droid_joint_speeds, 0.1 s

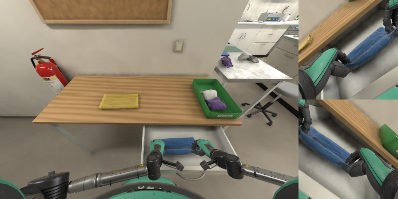R joints 2 78 -60 117 -24 -28 101, 300 -274 745, 6 11 -99, 99 14 8, 4, tips 16 39 124, 21 58 126, 4 58 125, -13 51 122, -27 54 109. L joints 19 21 -80 104 -19 -69 81, 296 -71 745, 5 -13 -99, -99 15 -7, 5, tips 16 -40 124, 21 -60 126, 3 -60 125, -12 -53 122, -27 -55 109. Torso joints 326. Base. Head 0 43. Camera 104 0 1384, 70 0 -72, 0 -100 0

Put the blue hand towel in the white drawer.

[-0.15, -0.15, 0.02, -0.17, -0.30, 0.03, 0.18, 1.00, 0.002, 0.013, -0.007, 0.000, 0.000, 0.000, 0.000, 0.000, 0.000, 0.000, 0.000, 0.000, 0.000, 0.000, 0.000, -0.06, -0.05, -0.01, -0.16, 0.04, 0.08, 0.01, 1.00, 0.000, 0.000, 0.000, 0.000, 0.000, 0.000, 0.000, 0.000, 0.000, 0.000, 0.000, 0.000, 0.000, 0.000, 0.000, 0.000, 0.000, 0.000, 0.00, 0.00, 0.00]
